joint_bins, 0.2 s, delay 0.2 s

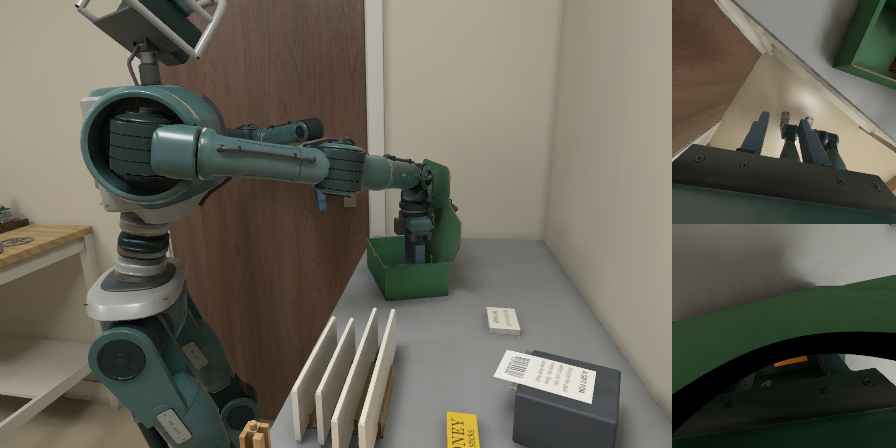R joints 80 2 -96 50 86 -79 52, 566 -15 60, 0 0 -100, -7 -100 0, 70. L joints 67 63 -67 125 78 -95 59, 389 252 162, 11 0 -99, 0 -100 0, 40. Torso joints 448. Base. Camera 219 -963 434, 16 95 -26, 98 -18 -4

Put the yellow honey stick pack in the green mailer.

137 153 133 162 128 121 126 163 128 128 128 128 128 128 128 94 128 128 128 128
